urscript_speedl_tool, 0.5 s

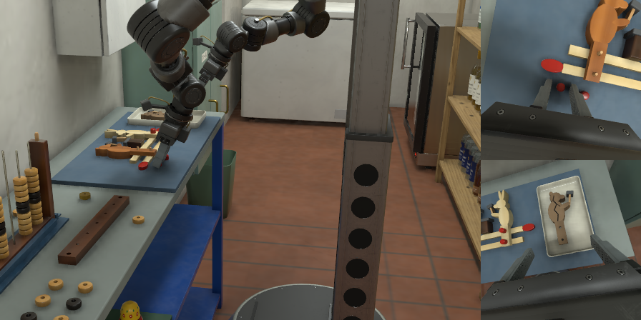R -130 488 1907, -53 85 8, 14 0 99, 110. L -204 578 1537, -38 93 5, 14 0 99, 35. Base. Camera 606, 0 35 94, 100 -1 0

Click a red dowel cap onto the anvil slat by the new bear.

speedl(in_tool([0.000, 0.000, 0.000, 0.00, 0.00, 0.00]), a=5) # right
rq_move(0) # right
speedl(in_tool([0.000, 0.000, 0.001, 0.00, 0.00, 0.00]), a=5) # left
rq_move(255) # left
set_base([0.000, 0.000, 0.000])
